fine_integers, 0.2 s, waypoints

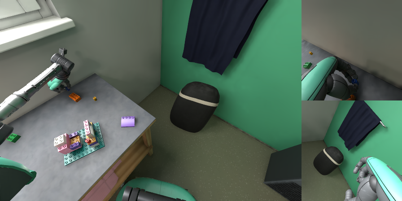R 380 -298 356, 1 0 -100, 100 0 1, 28, tips 16 17 107, 16 76 108, 7 43 74, -10 40 66, -22 40 59. L 527 605 51, 23 13 -96, 44 -90 -1, 7, tips 15 -34 124, 24 -56 126, 7 -56 125, -10 -41 57, -22 -41 52. Base. Head 12 40. Camera 175 18 507, 59 16 -79, 20 -98 -5
38010,-29810,35552,22219,22159,85,2754,1600,1721,10665,1631,7612,10771,663,4338,7417,-968,4006,6607,-2167,3960,5917,52651,60498,5102,-29654,-6922,-3965,741,1472,-3391,12427,2439,-5640,12617,655,-5624,12525,-977,-4116,5699,-2158,-4080,5164,0,0,0,2101,6968

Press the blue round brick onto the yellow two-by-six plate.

37960,-29806,35541,22217,22159,90,2770,1527,1673,10665,1629,7570,10768,665,4306,7360,-968,4009,6589,-2153,3961,5920,52052,58123,7264,-30556,-3845,-4097,0,1672,-4791,12027,2208,-4795,12308,625,-5130,12313,-980,-4183,5606,-2117,-4078,5169,-3,-3,0,2097,6966
